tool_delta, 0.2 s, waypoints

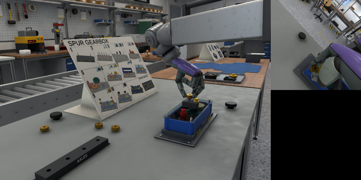R 185 213 750, 1 100 1, 95 -1 -32, 15, tips 9 31 121, 24 59 122, 7 64 123, -8 29 64, -17 31 56. Base. Camera 1137, -1 25 97, 100 2 0

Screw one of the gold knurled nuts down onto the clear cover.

R500500500501499500486t513526489i497489496m498487494r500500498l500500501 B500500500
